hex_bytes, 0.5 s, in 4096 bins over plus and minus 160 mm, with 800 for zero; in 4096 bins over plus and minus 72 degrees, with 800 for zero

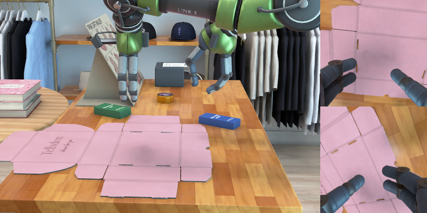R 108 264 1159, -26 96 11, 89 28 -37, 25, tips 0 -22 145, 12 21 146, -12 21 146. L -67 261 1065, 0 100 -1, 5 1 100, 49, tips 0 34 146, 12 -33 147, -12 -33 147. Base. Camera 422, 0 27 96, 100 0 0

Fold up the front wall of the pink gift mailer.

7FD84B901800800800CBC8008008008008008008008008007FD7FE9108008008009A8800800800800800800800800800800800800
